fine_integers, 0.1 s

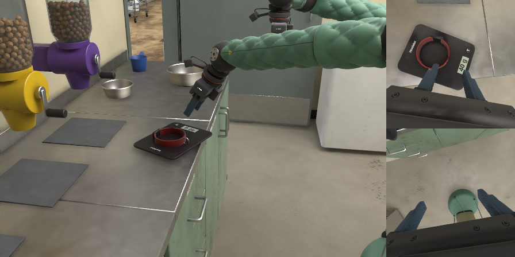R 689 66 233, 0 0 -100, 0 -100 0, 110. L 938 276 116, 50 -15 -85, -29 -96 -1, 50. Camera 712 1371 564, 18 -89 -42, -98 -19 -2
68907,6615,23293,31395,-9,-20,11000,93795,27641,11553,29241,-4347,8211,5046

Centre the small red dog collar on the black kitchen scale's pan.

68943,6628,23263,31405,-6,-11,11000,92084,27382,14371,29254,-4362,8147,5046
